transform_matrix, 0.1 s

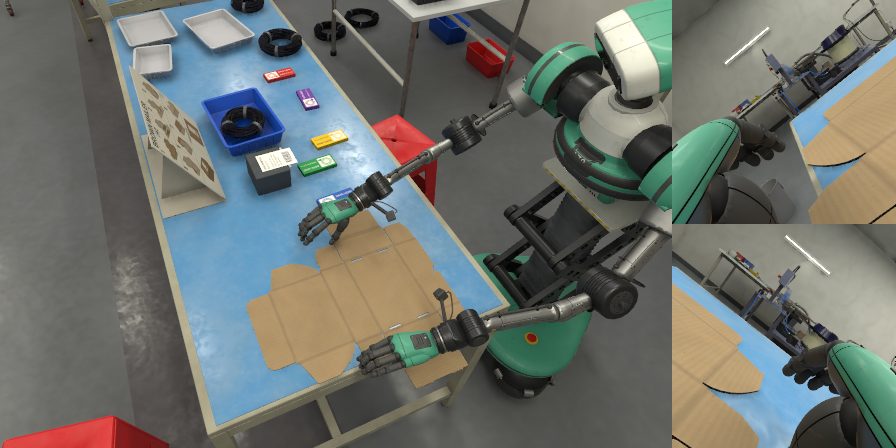R 769 -179 792, 56 8 -83, 82 11 56, 87, tips 14 -1 125, 21 101 125, 4 101 125, -12 102 122, -28 101 104. L 771 195 784, 57 -9 -82, -81 12 -57, 93, tips 14 7 124, 21 -101 125, 4 -101 125, -12 -102 122, -28 -101 104. Base. Camera 1055 564 1794, -26 -59 -76, -92 39 1
right matrix: -0.134 0.819 0.557 0.769 0.991 0.110 0.077 -0.179 0.002 0.562 -0.827 0.792; gripper: 0.087; thumb: 0.014 -0.001 0.125; index: 0.021 0.101 0.125; middle: 0.004 0.101 0.125; ring: -0.012 0.102 0.122; little: -0.028 0.101 0.104
left matrix: -0.153 -0.810 0.566 0.771 -0.988 0.123 -0.091 0.195 0.004 -0.574 -0.819 0.784; gripper: 0.093; thumb: 0.014 0.007 0.124; index: 0.021 -0.101 0.125; middle: 0.004 -0.101 0.125; ring: -0.012 -0.102 0.122; little: -0.028 -0.101 0.104
base: 0.000 0.000 0.000

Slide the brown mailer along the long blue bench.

right matrix: -0.134 0.833 0.536 0.733 0.991 0.111 0.076 -0.177 0.004 0.542 -0.841 0.785; gripper: 0.096; thumb: 0.018 -0.015 0.122
left matrix: -0.153 -0.827 0.540 0.736 -0.988 0.125 -0.088 0.194 0.005 -0.547 -0.837 0.782
